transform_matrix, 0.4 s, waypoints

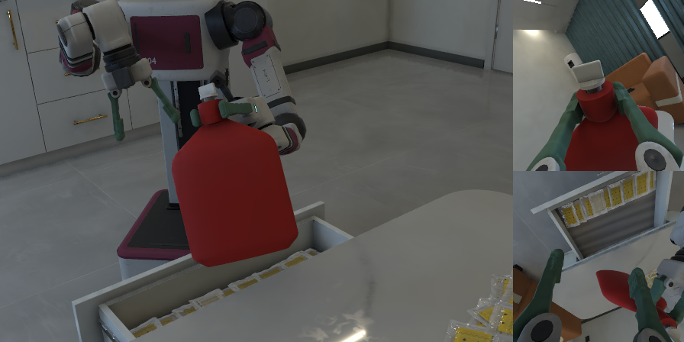R 541 77 743, 7 28 -96, -17 95 26, 100. L 605 224 789, 92 -21 33, -10 -94 -33, 42. Camera 1640 479 1151, -90 -16 -41, -15 99 -5
right matrix: -0.983 -0.172 0.066 0.541 -0.147 0.950 0.276 0.077 -0.110 0.261 -0.959 0.743; gripper: 0.100
left matrix: -0.381 -0.099 0.919 0.605 -0.266 -0.940 -0.212 0.224 0.885 -0.325 0.332 0.789; gripper: 0.042

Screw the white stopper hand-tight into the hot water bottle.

right matrix: -0.923 -0.366 0.121 0.545 -0.268 0.834 0.482 0.066 -0.277 0.413 -0.868 0.791
left matrix: -0.334 -0.284 0.899 0.582 -0.426 -0.805 -0.412 0.181 0.841 -0.521 0.148 0.773; gripper: 0.033
